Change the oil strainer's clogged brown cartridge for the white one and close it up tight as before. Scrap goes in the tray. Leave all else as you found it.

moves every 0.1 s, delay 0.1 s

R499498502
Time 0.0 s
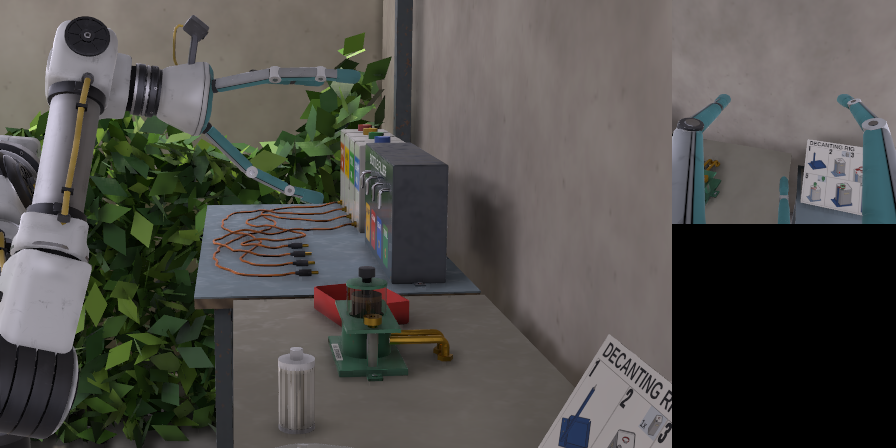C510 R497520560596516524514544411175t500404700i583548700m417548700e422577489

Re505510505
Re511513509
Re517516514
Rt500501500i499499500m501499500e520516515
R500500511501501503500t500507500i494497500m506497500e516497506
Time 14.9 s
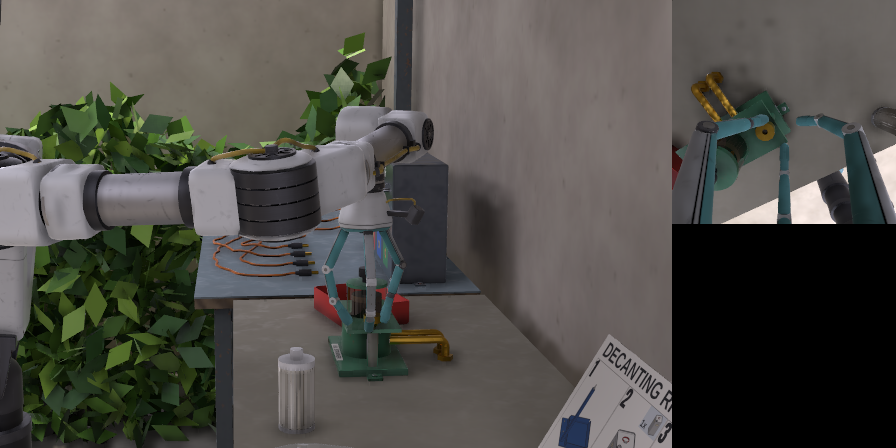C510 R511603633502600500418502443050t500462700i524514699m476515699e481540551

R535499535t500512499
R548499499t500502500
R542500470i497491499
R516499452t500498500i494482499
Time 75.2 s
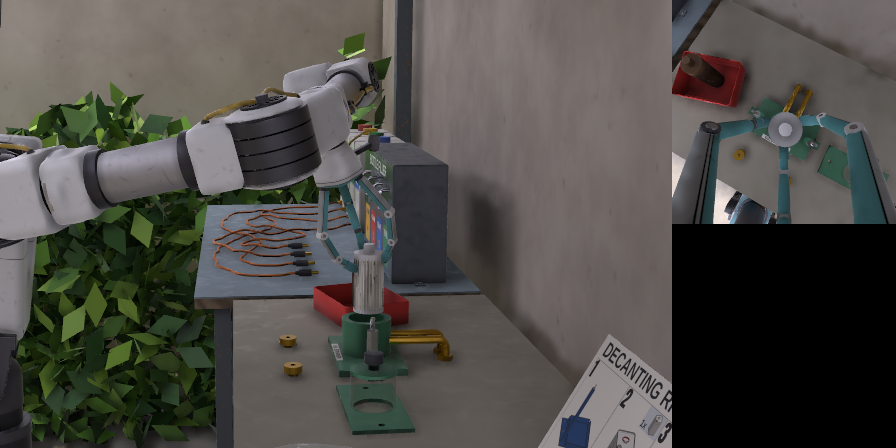C510 R513584658531593520510518402046t500472699i527516699m476514699e480526555

hold
R498507501
R497515501m514492496e501506498
R497523501e502511498
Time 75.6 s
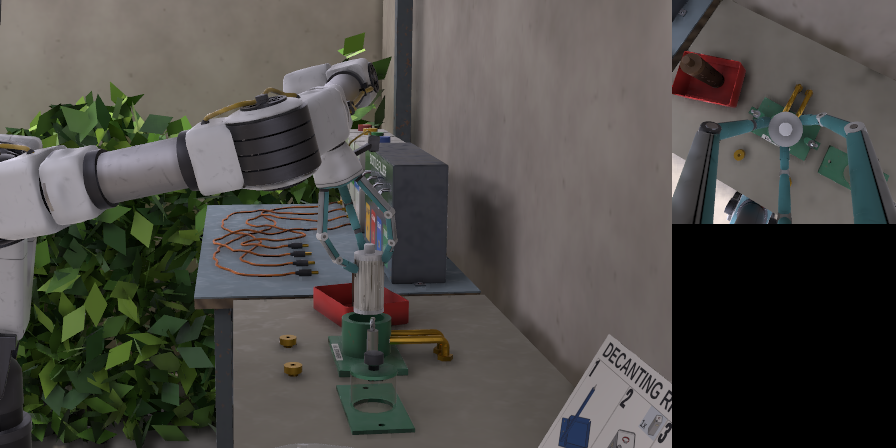C510 R513584658531593521510518402046t500472699i528515699m477515699e480526555

R497526501e502512497
R498523501e502512497
R498520501e501509496
R499516501e501508497
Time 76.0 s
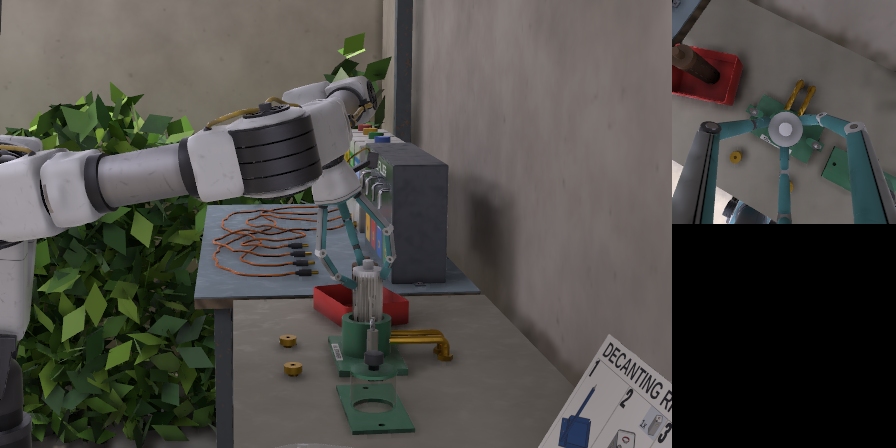C510 R512592658531593521510518402046t500472699i528515699m476515699e480529555

R499514501
R498513501
R499513501
R499512501
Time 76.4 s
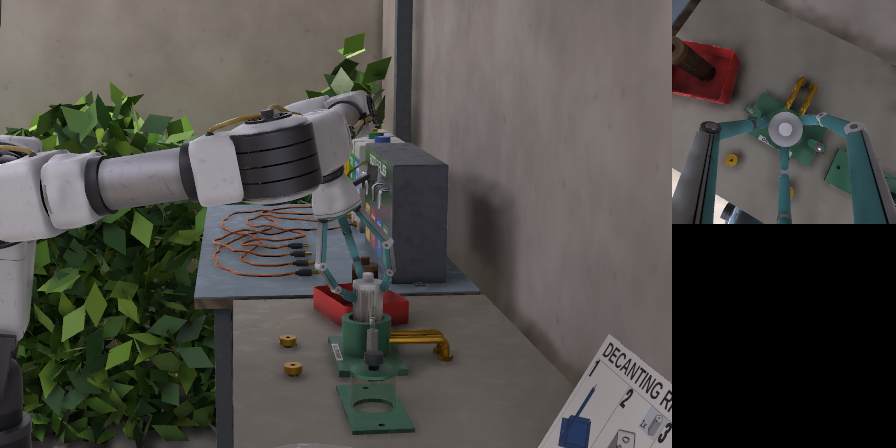C510 R512597658531593521510518402046t500472699i528515699m476515699e481531555

R499512501
hold
hold
hold
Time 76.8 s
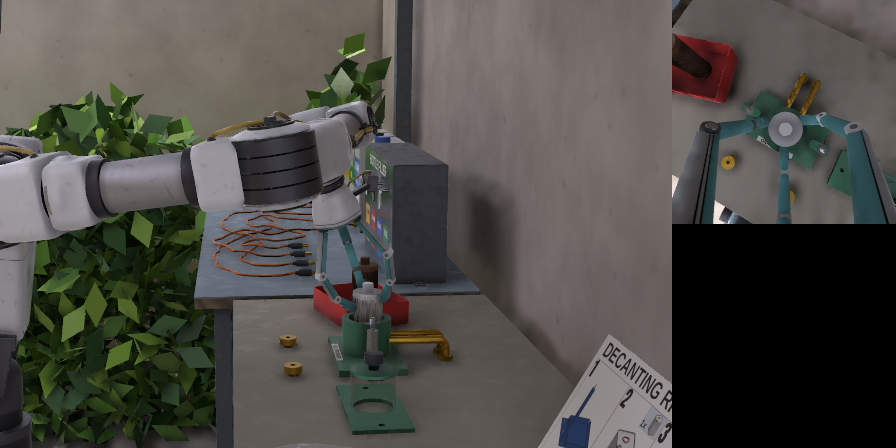C510 R512601658531593521510518402046t500472699i527515699m476514699e481533555

Ri483490495m514491496
hold
hold
Rt500506499i492495498m507496498
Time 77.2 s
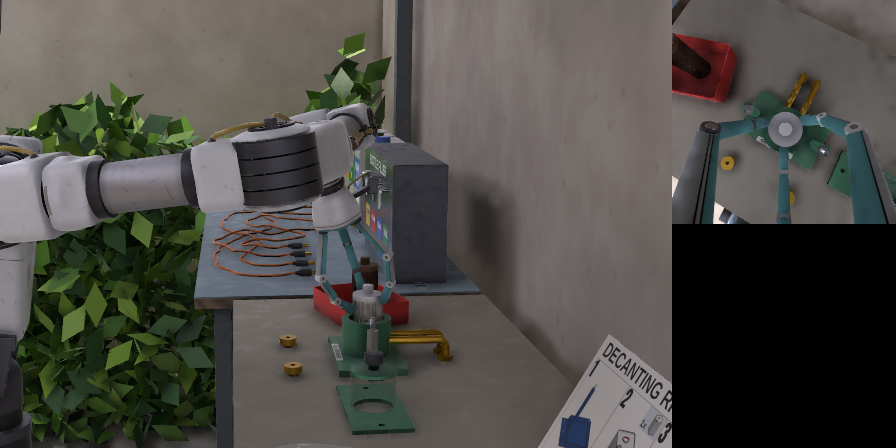C510 R512601658531593521510519402046t500472699i527516699m476514699e481533555

R498499501t500501500i501500500m500501500
Rt500499500i501500500m500501500
Rt500498500i502500500m499501500
Rt500498500i501500500m499501500
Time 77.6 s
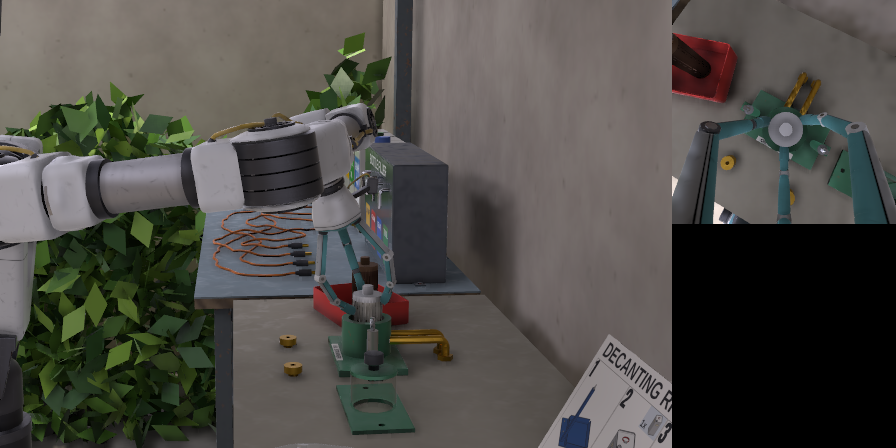C510 R512601658531593521510518402049t500470699i529517699m474515699e481533555

Rt500498500i502501500m498501500
Rt500492500i506504500m493504500
Ri505503500m493504500
Ri502501500
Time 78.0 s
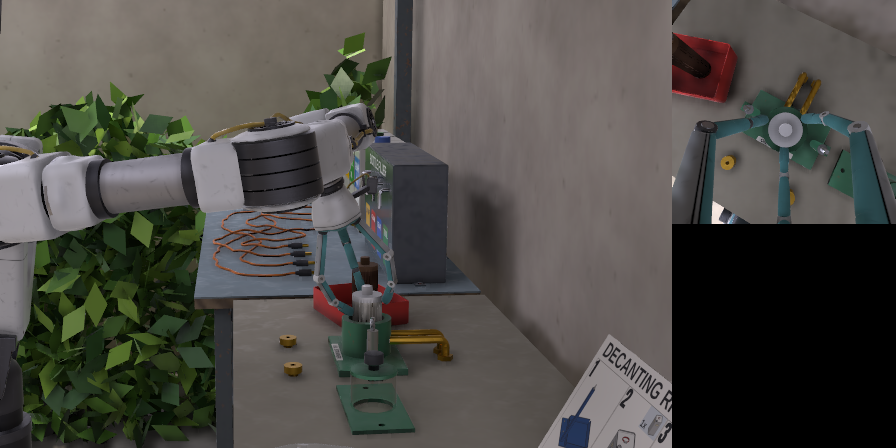C510 R512601658531593521510518402061t500464699i533519699m470518699e481533555

Rt500498500
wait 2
R499488501t500494500i505503500m495503500
R499477499500499500500t500491500i508505500m492504500
R500467494499498501500m493504500
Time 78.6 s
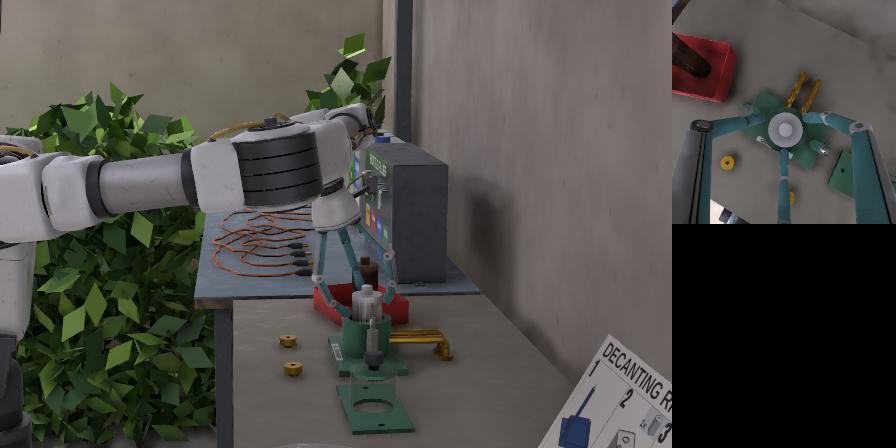C510 R512601658531593521510518402068t500459699i535520699m465520699e481533555

R500466486498496502500
R501474469495493504500
R502484452493490506500
R504491438492488508500
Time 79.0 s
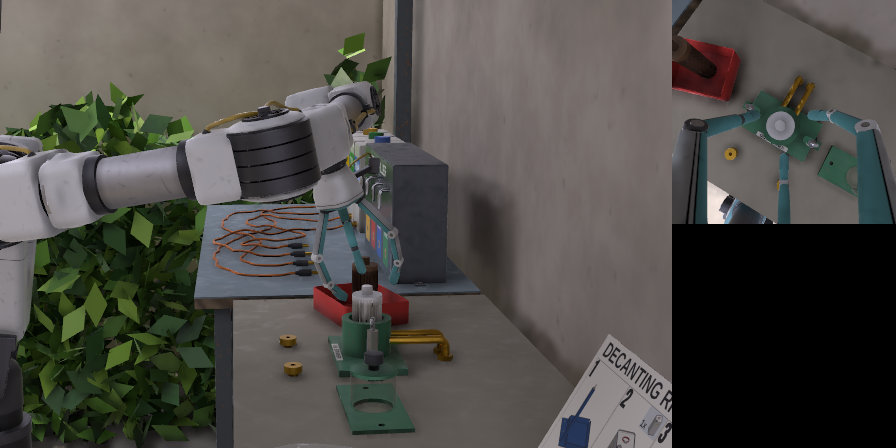C510 R512593656529593520512517402083t500452699i541524699m459524699e480529552

R504495429491487509500
R504497426491486510500
R504498425490486510500
R504499425490486509500e482503460
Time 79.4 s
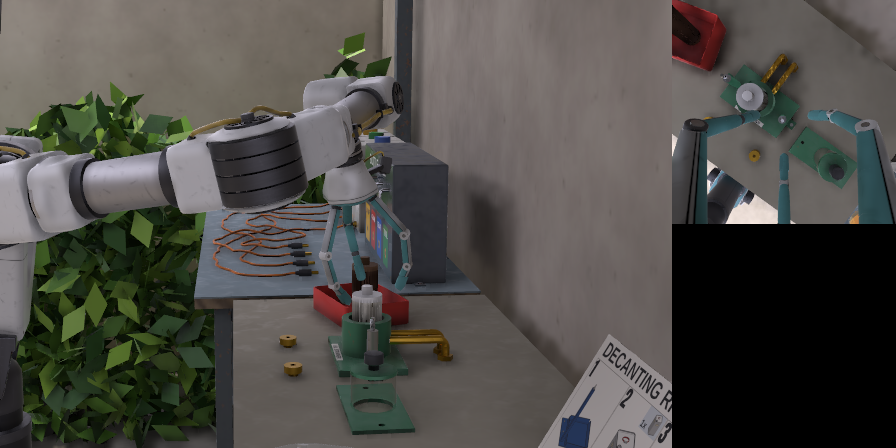C510 R513590637520597516523511403084t500452699i541524699m459524699e476531538

R503501426490486509500
R503508431490486509500
R502516439491487508500
R502524457493490507500
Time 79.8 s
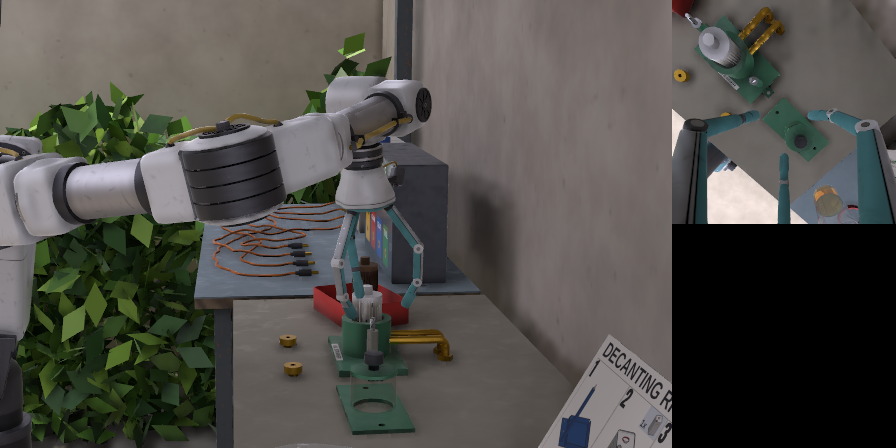C510 R513591611507600507538504408084t500452699i541524699m459524699e470532527

R501528474495493505500
R499522488
R499513497498498501500
hold
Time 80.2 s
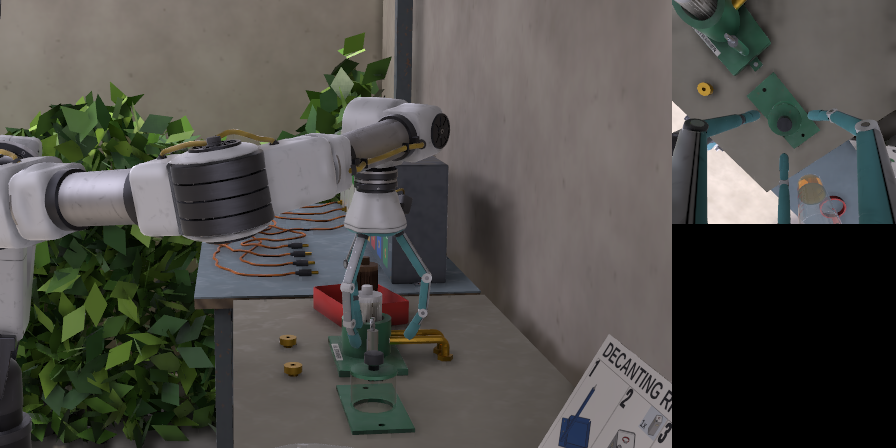C510 R514599599500600501546501411084t500452699i541524699m459524699e468536522

hold
hold
R499509501499499500500
R498519502499498500500
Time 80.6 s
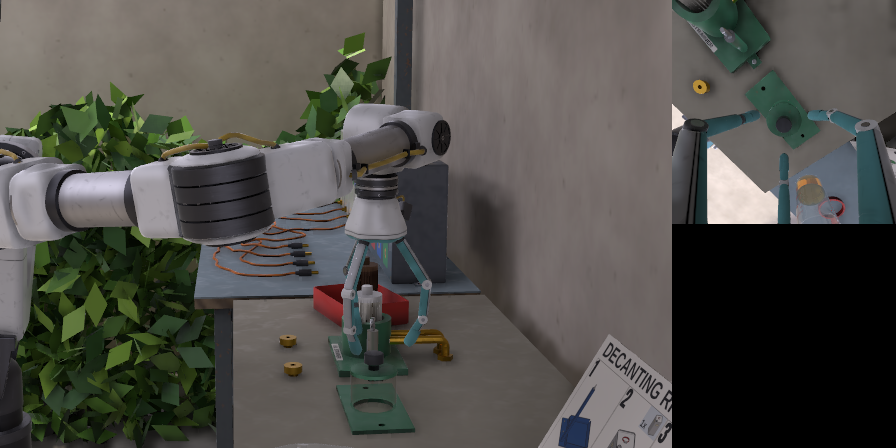C510 R514600599500600501547501412084t500452699i542524699m459524699e468536522

R498529502
R498533502
R499529502
R498524501
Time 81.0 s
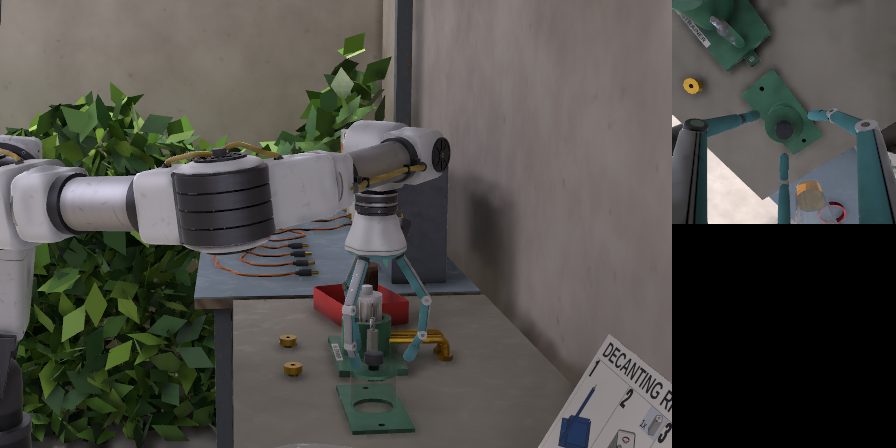C510 R514607599500600500548500412084t500452699i542524699m459524699e469539523

R499514501
hold
R499502500
hold
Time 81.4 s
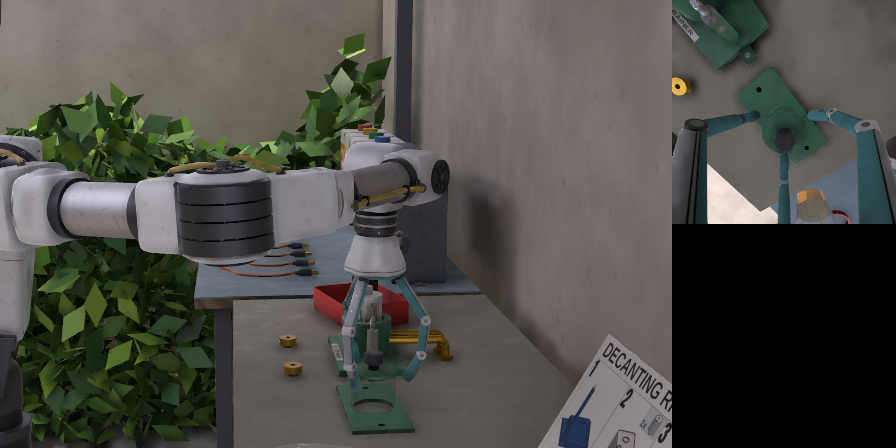C510 R514614599500600500548500412084t500452699i542524699m459524699e469542522

hold
R499499501
Rt500503500i498499500m502498500
Rt500505500i496497500m504497500
Rt500505500
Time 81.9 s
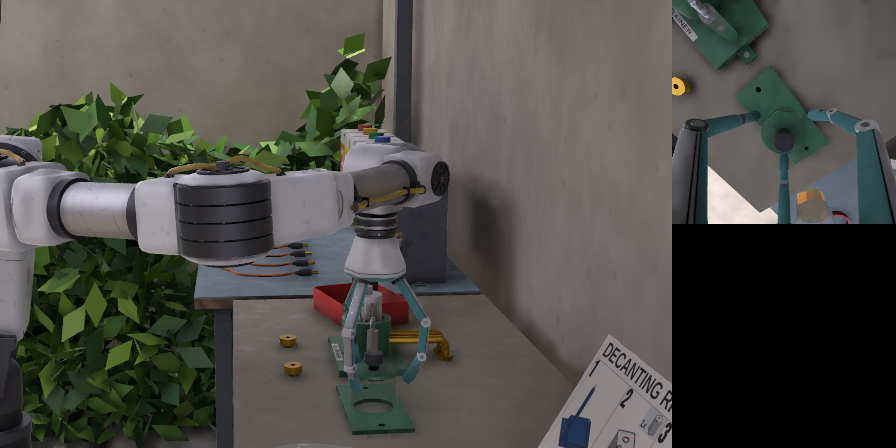C510 R514614599500600500548500412081t500454699i541524699m459523699e469542522

Rt500505500i496498500m504498500
Rt500505500i496498500m504498500
Rt500505500i496498500m504498500
Rt500505500i496498500m504498500
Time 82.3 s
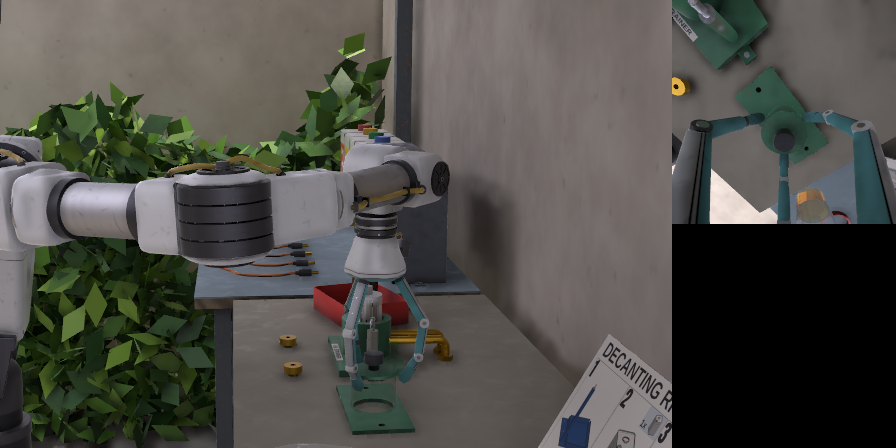C510 R514614599500600500548500412068t500461699i535520699m465520699e469542522

Rt500505500i496498500m504498500
Rt500504500i496498500m504498500
Rt500501500i499499500m501499500
Rt500507498i491495498m509495498
Rt500513497i483490496m517490496
Rt500517496i478487494m522487494
hold
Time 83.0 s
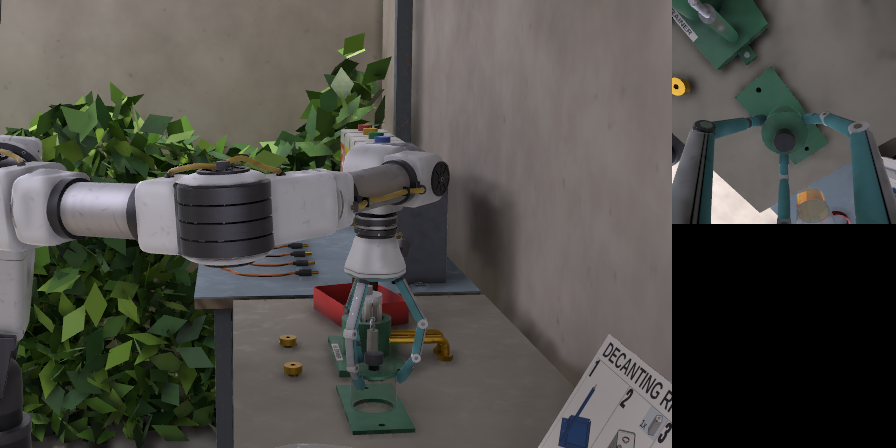C510 R514614599500600500548500412060t500465699i532519699m468519699e469542522

hold
hold
R499488501e499493499
R499476501
R499458503
